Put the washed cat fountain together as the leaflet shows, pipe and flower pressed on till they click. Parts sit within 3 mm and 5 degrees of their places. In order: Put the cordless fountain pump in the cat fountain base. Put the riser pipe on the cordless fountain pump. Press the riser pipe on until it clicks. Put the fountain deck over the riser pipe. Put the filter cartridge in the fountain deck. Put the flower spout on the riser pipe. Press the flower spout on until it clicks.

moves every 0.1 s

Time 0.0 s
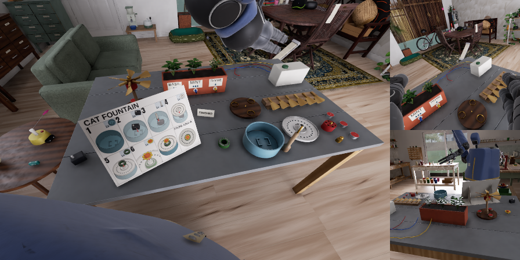C549 R545542388539530587585524453152t500408677i515590678m485590678e565432274

R498499499
B500500503
B500500509
B500500519
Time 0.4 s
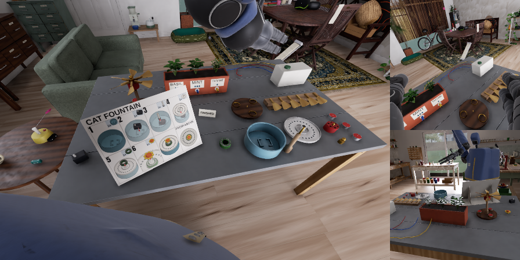C549 R545542388539530587585525454152t500408677i515590678m485590678e565432274

B500500529
B500500538
R498499500 B500500546
B500500554
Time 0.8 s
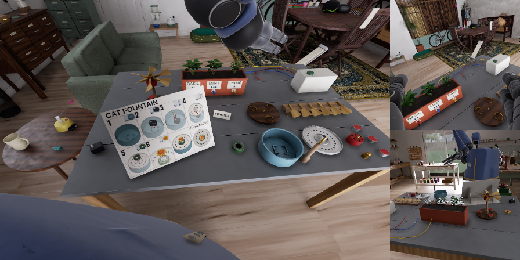C549 R545542388539530587585525453152t500408677i515590678m485590678e565432274

B500500562
B500500568
B500500573
B500500577
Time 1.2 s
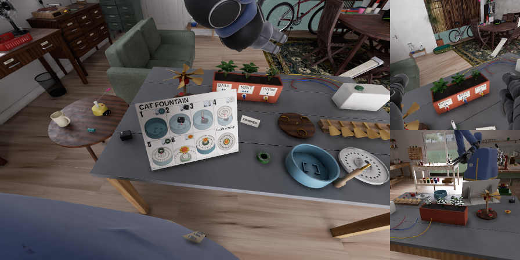C549 R545542388539530587585524453152t500408677i515590678m485590678e565432273

B500500580
B500500582
B500500583
B500500582
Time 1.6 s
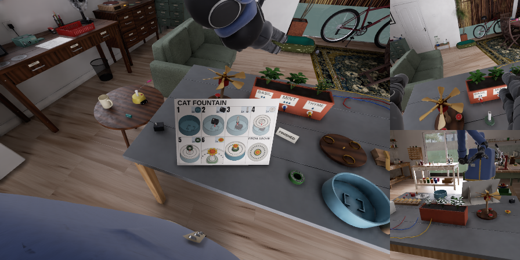C549 R545542388539530587585524453152t500408677i515590678m485590678e566432271

B500500580
B500500578
B500500574
B500500569
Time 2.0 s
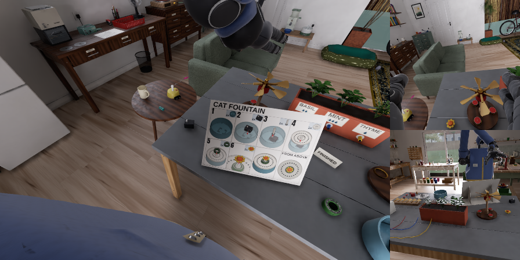C549 R545542388539530587585524453152t500408677i515590678m485590678e566432271

B500500563
B500500556
B500500548
B500500539
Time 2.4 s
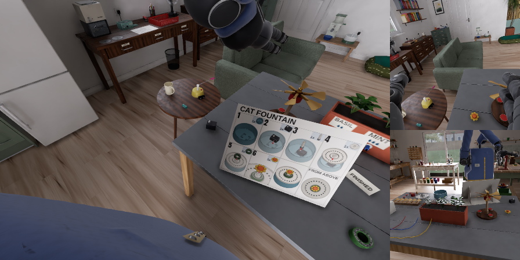C549 R545542388539530587585524453152t500408677i515590678m485590678e566432272

B500500530
B500500521
B500500512
hold
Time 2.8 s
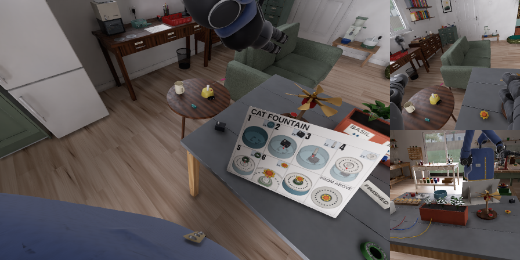C549 R545542388539530587585524453152t500408677i515590678m485590678e565432273

hold
hold
R498501500499500502500
R497503500498501504500t500501500
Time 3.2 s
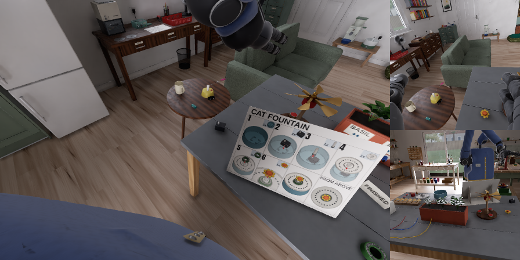C549 R545543388539531587585525453152t500408677i515590678m485590678e566432274

R497507501497502508500t500505502i500496501m500496501
R496511502495503511500t500503500i500497500m500497500
R496514503494504514500t500506502i500495502m500495502
R496516503493505516500t500516505i500488504m500488504
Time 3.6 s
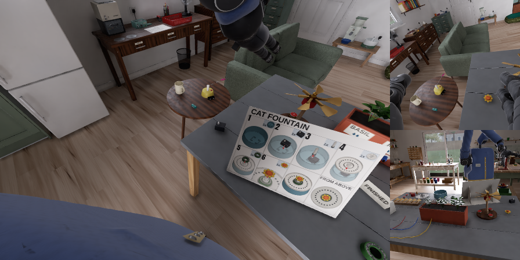C549 R544549389537544582576536446149t500414678i515586680m485586680e574434275

R495517503492505516500t500502499i500497499m500497499
R495519502492506516500i500501498m500501498e528513509
R495519503492507516500t500495496i500503497m500503497e524513510
R494519503492507515500t500501499i500499499m500499499
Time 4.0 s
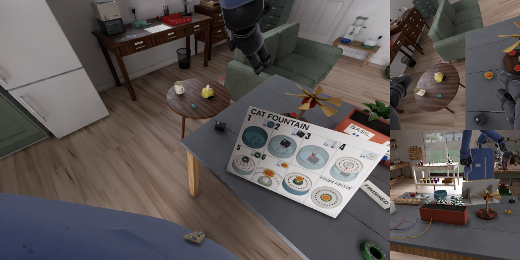C549 R542557390532561572560546435143t500416677i515582679m485582679e584439279

R495519503492507514500t500504499i500497499m500497499
R495520503492507514500t500505500i500496500m500496500
R496520504492508513500i500496500m500496500
R496520503492508512500t500502500i500495500m500495500
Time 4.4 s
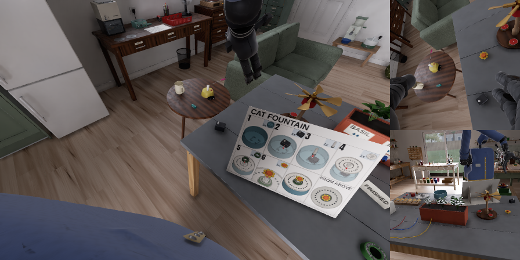C549 R540567391526575561543548423133t500422677i515577678m485577678e593446285

R495520503492508512500t500502500
R495520503492508511500t500502500i500496500m500496500e513518515
R496521503492508510500t500503500i500496500m500496500
R496520503492508509500t500503500i500496500m500496500
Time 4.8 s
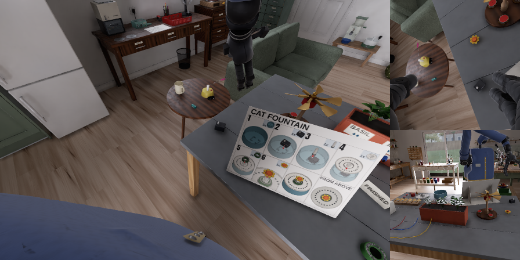C549 R539576392520585548525543413125t500425677i515572678m485572678e598453291

R496521502492509509500t500503500i500495500m500495500
R496520502492509508500t500507500i500495500m500495500
R496520503493508508500t500503500i500495500m500495500
R496521503493508507500t500506500i500495500m500495500
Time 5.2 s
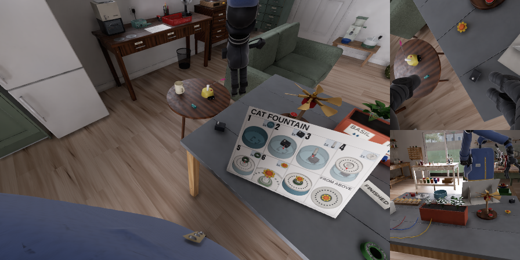C549 R538584393515592537511536407114t500430677i515567678m485567678e601462298

R497521502493508506500t500502500i500495500m500495500e504519515
R496521502493507506500t500506500i500495500m500495500e503519515
R496520502493507506500t500502500i500496500m500496500
R497521502494507505500t500506500i500495500m500495500
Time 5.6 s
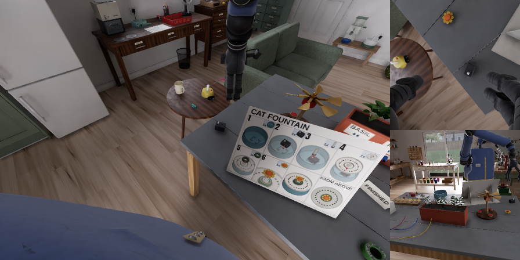C549 R537595394510596524495525403103t500435677i515561678m485561678e603470304

R498522502494507504500t500503500i500496500m500496500
R497521502494507504500t500507500i500495500m500495500
R497521501494507504500t500503500i500496500m500496500
R497521501495506503500t500506500i500495500m500495500
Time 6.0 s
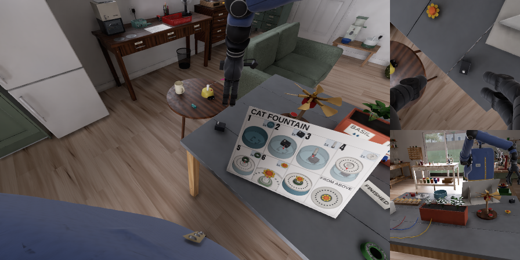C549 R536603394506599516485517402093t500440677i515556678m485556678e604478310

R497521501495505503500t500502500i500496500m500496500
R497521501495505503500t500506500i500495500m500495500e499518512
R498521501496505502500t500504500i500495500m500495500
R497521502496505502500t500514499i500487499m500487499
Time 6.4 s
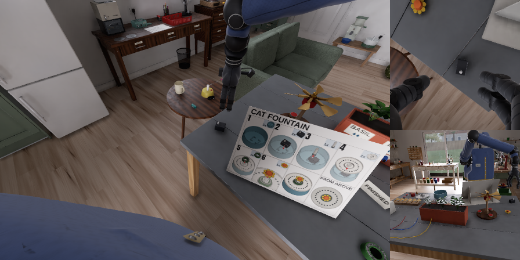C549 R535613395503600508477509403082t500446677i515551678m485551678e604486315

R497522501496504502500t500504500i500496500m500496500
R498521501497503501500t500505500i500497500m500497500
R499521500497503501500t500505499i500497500m500497500
R498521500498503501500t500511498i500492499m500492499
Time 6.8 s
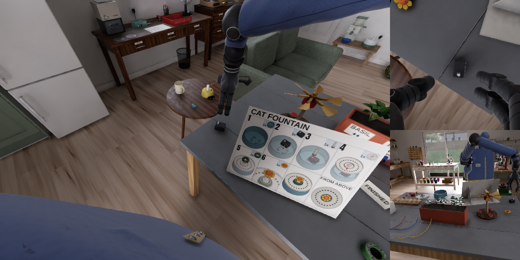C549 R535624395501600502471502404065t500456676i515543678m485543678e604494319

R498521500498502501500t500502500i500499500m500499500
R498521500499502501500t500509499i500492499m500492499
R499520500t500499501i500500501m500500501
R499517500t500504500i500496500m500496500
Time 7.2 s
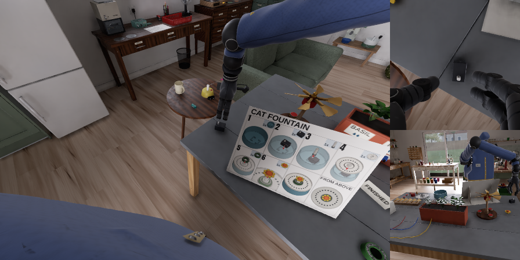C549 R534632395500600500469500405053t500462676i515537677m485537677e604501322

R499511499499500500500t500498501i500501501m500501501e496507505
R499506499
hold
R498500500
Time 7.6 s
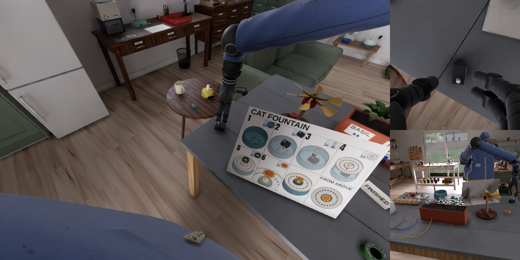C549 R535636395500600499469499405055t500461677i515538678m485538678e604503323

R499499500
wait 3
R498498499
R497498499
hold
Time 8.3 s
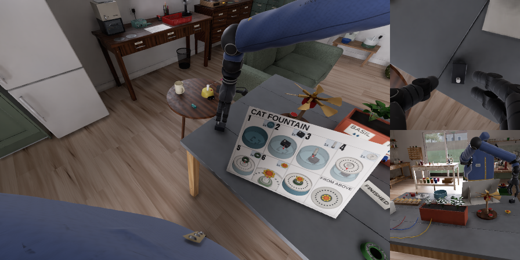C549 R534636395500600500469500405055t500461677i515538678m485538678e603502323

R498499500
hold
hold
R497504499
R496510498501501500500t500501500i500499500m500499500
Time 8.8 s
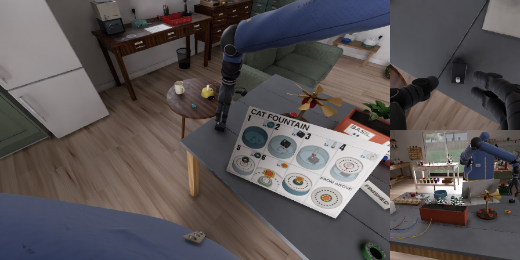C549 R533637395500600500469500405055t500461677i515538678m485538678e603503324

R494518497501502499500t500504499i500496499m500496499
R494523496500502499500t500502500i500497500m500497500
R494522496t500504499i500496499m500496499
R496517498501501500500t500502500i500498500m500498500
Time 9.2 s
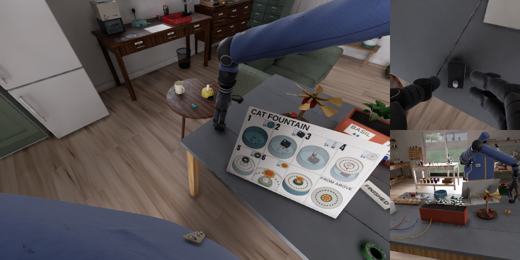C549 R532646394500600500467500406048t500464676i515534678m485534678e602509326

R498515499t500504500i500497500m500497500
R499515499t500501501i500499501m500499501
R499512499t500503500i500497500m500497500
R499508499t500500501i500500501m500500501
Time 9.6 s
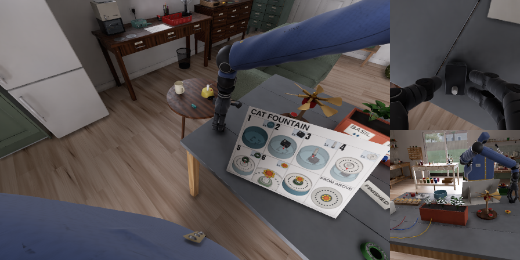C549 R531652393500600501466501406043t500467676i515532678m485532678e602514328

R499505499i500499500m500499500
R499504500t500499500i500501500m500501500
hold
hold
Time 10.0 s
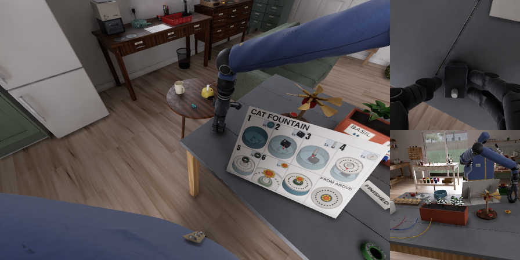C549 R531654394500600501466501406044t500466677i515533678m485533678e602515329

Rt500505500i500495500m500495500
hold
Rt500505500i500495500m500495500
Rt500505500i500495500m500495500
Rt500502500i500495500m500495500
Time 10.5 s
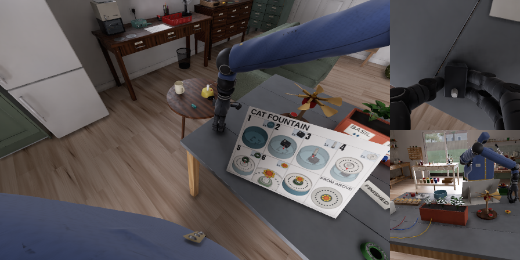C549 R531654394500600501466501406033t500472677i515527678m485527678e602515329

Rt500503499i500498499m500498499
Rt500509497i500494498m500495498
Rt500514495i500491497m500491497
R499498499t500515495i500489497m500489497
R499493499t500515495i500488496m500488496
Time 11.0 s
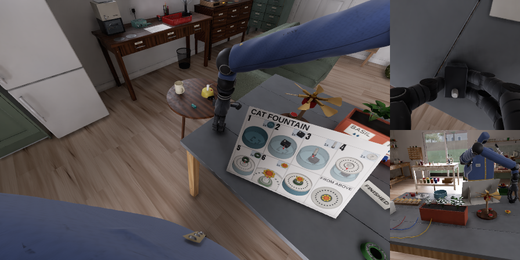C549 R531654393500600501466501406031t500473676i515527678m485527678e602515328

R499487499e498491498
R499479500
R499473499m500489497
R499474499
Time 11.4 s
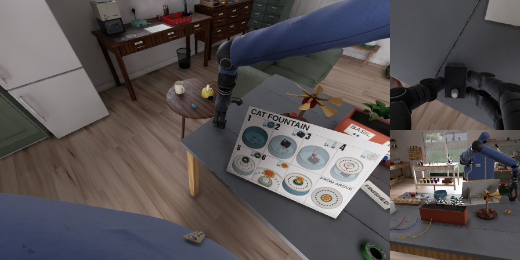C549 R531646394500600501466501406030t500473676i515526678m485526678e602509326

R499481499
R499490500
hold
hold
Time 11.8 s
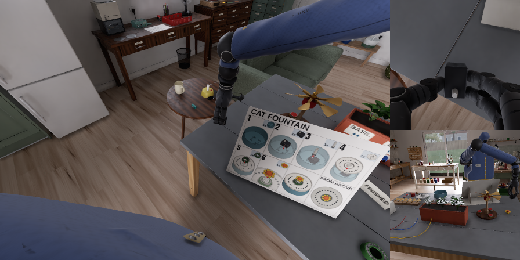C549 R531641394500600501466501406030t500473676i515526678m485526678e603506325

hold
hold
R499496499
R499493499e498495501
R499488500e498491502
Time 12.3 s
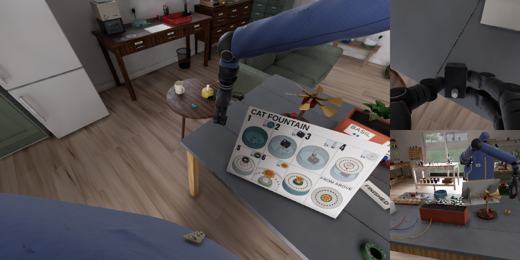C549 R531641393500600501466501406030t500473676i515526678m485526678e602505325

R499484500e499487502
R499481499e499484502
R499477499e499481501
R499473500e500479500
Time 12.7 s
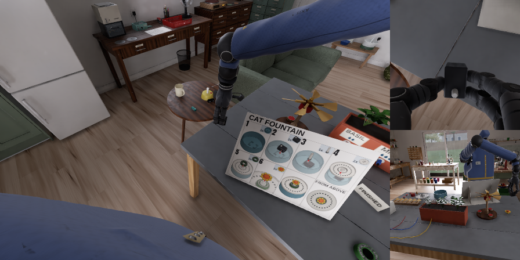C549 R531641393500600501466501406030t500473676i515526678m485526678e602506325

R499473500e500479500
R499474499e499480501
R499477499e499481501
R499480500e499483502
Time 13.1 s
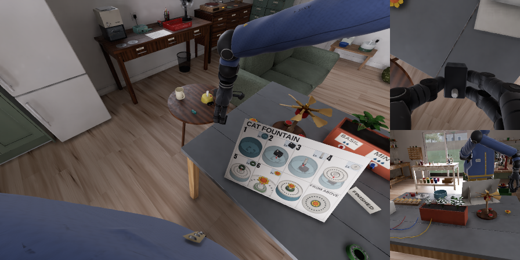C549 R531639393500600501466501406030t500473676i515526678m485526678e602505325

R499480500e499483502
R499478499e499482501
R499479499e499483501
R498480499e499484502
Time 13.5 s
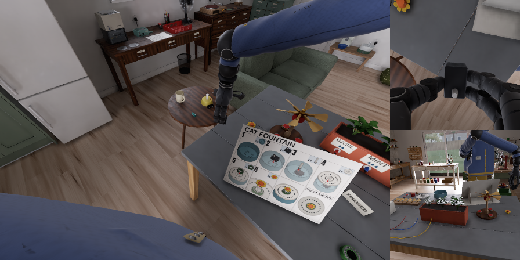C549 R531639393500600501466501406030t500473676i515526678m485526678e602504325

R498479500e499483502
R499478500e499482502
R499477499e500481501
R499478499e500481501
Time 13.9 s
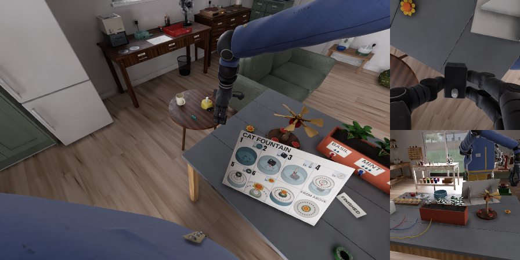C549 R531640393500600501466501406030t500473676i515526678m485526678e602505325

R499478499e499481501
R499478499e499482501
R499479500e499483501
R499480500e499484502
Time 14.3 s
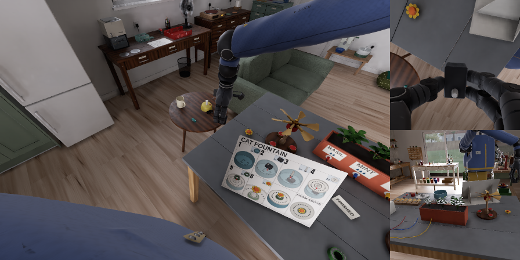C549 R531639393500600501466501406030t500473676i515526678m485526678e602504325

R499479499e499483502
R498478499e500482501
R498478499e499482501
R499480500e499484502
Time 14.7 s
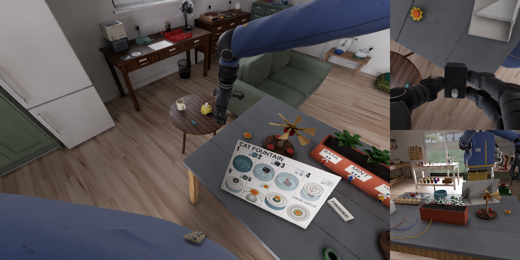C549 R531639393500600501466501406030t500473676i515526678m485526678e602505325

R499479500e499483502
R499478499e499482501
R499479499e499483501
R499480499e499484502
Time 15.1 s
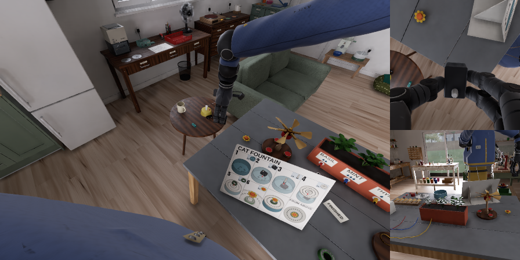C549 R531639393500600501466501406030t500473676i515526678m485526678e602505325

R498479500e499483502
R498480499e499483502
R499484499e499486503
R499488499e499490503
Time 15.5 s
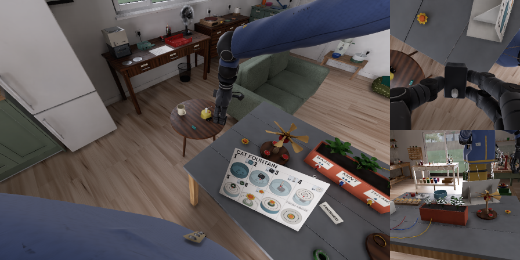C549 R531641393500600501466501406030t500473676i515526678m485526678e602506325

R499492500e499495502
hold
hold
hold
hold
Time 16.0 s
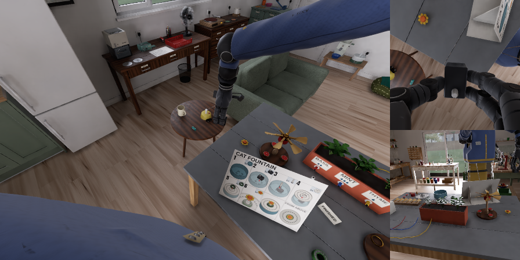C549 R531641393500600501466501406030t500473676i515526678m485526678e602506325

hold
R498498499
B500500493
B500500482
B500500470
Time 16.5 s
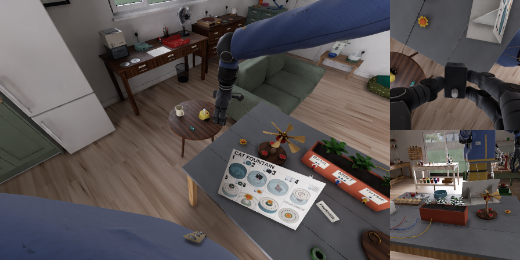C549 R531641393500600501466501406030t500473676i515526678m485526678e602506325

B500500460
B500500450
B500500441
B500500433
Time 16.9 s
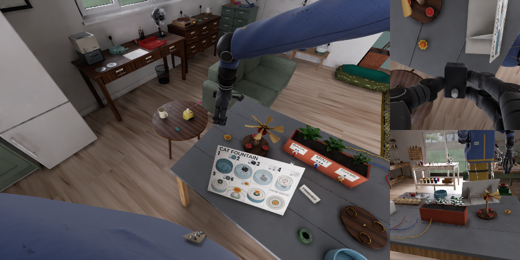C549 R531641393500600501466501406030t500473676i515526678m485526678e602506325

B500500428
B500500423
B500500420
B500500420
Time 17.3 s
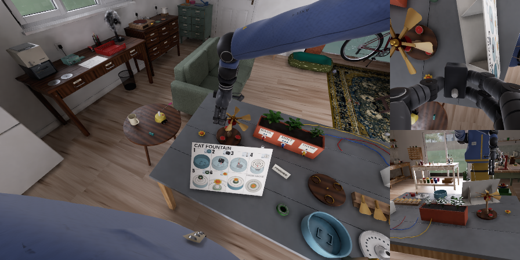C549 R531641393500600501466501406030t500473676i515526678m485526678e602506325

B500500421
B500500423
B500500428
B500500434
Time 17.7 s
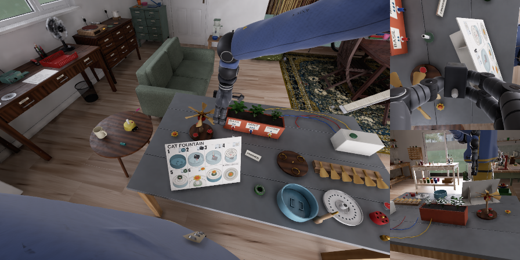C549 R531641393500600501466501406030t500473676i515526678m485526678e602506325

B500500442
B500500451
B500500460
B500500471
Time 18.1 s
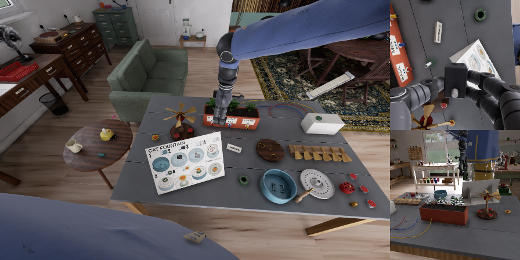C549 R531641393500600501466501406030t500473676i515526678m485526678e602506325

B500500483
hold
hold
hold
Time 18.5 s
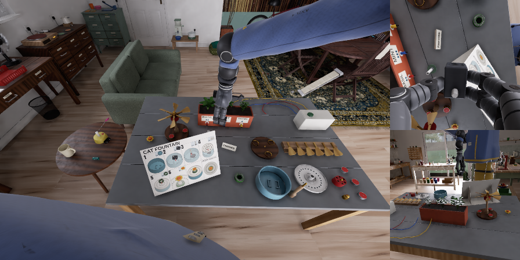C549 R531641394500600501466501406030t500473676i515526678m485526678e602506325

hold
hold
R503499497502500500500
R507499494504499500500
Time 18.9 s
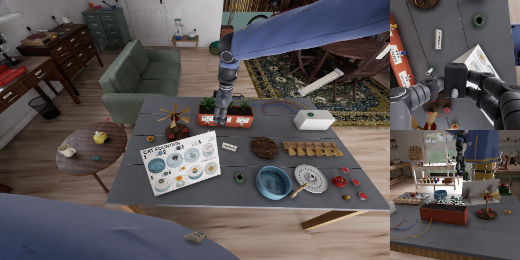C549 R532641393500600502466502406030t500473676i515526678m485526678e603506325

R516499488508499500500
R525499482512499500500
R535499476514498500500
R541500472515497499500e551494466
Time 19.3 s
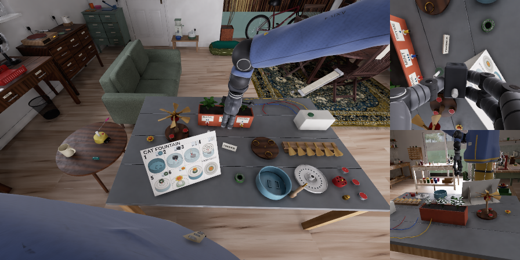C549 R542641387500598518468517407030t500473676i515526678m485526678e619504316

R544502471514498498500e548495465
R543503472511498497500e542498467
R542504473508498496500e536500470
R542505473505498495500e534501471
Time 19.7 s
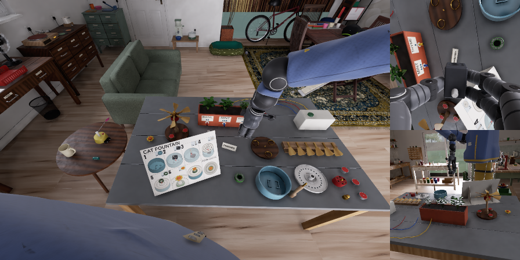C549 R561643376503594535472534410030t500473676i515526678m485526678e636501302

R542507474502498495500e532503472
R542509474500499496500e530505472
R542511474497499496500e528505473
R542513475495498497500e528510473
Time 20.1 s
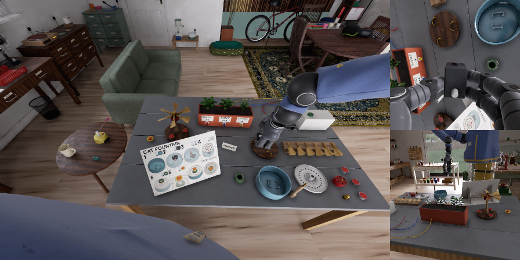C549 R580647365508593536477537410030t500473676i515526678m485526678e648503290

R540516477493498498500e535526471
R539520477491499499500e534530473
R537524478489499500500e531535476
R535527480488498501500e527538479
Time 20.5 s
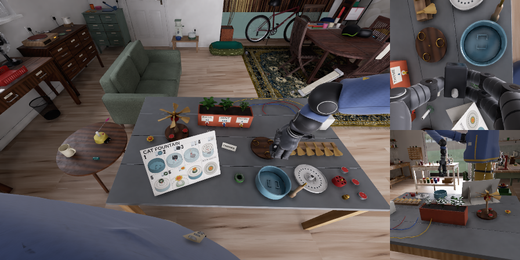C549 R595655356508596527479528406030t500473676i515526678m485526678e662514279

R532533482488498502500
R528537485488499502500e517538489
R523540487490499502500e514547493
R518543489491499503500e510541496
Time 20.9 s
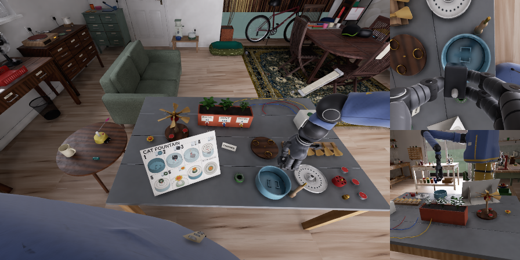C549 R609672348503600508481508402030t500473676i515526678m485526678e669531274

R514545492493499502500
R510546494495499501500
R506544496497500501500e504543500
R503539497e505545496
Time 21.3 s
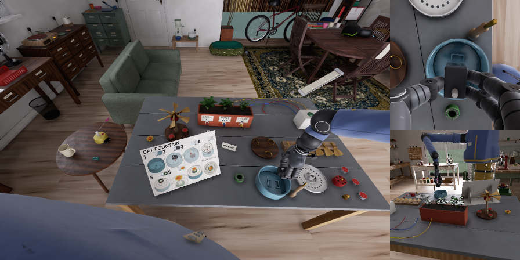C549 R615692345500600499482499402030t500473676i515526678m485526678e670546275

R501528497499500500500
R499516499
R498506500
R498501500
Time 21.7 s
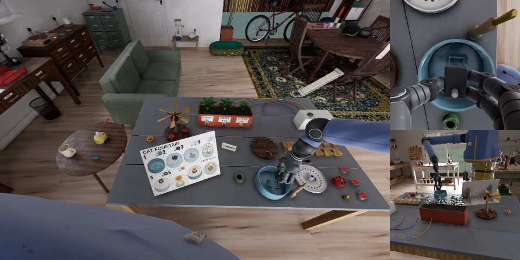C549 R615702345500600498483498402030t500473676i515526678m485526678e670555276

R499498500501500500500
hold
R499499499
R498503499
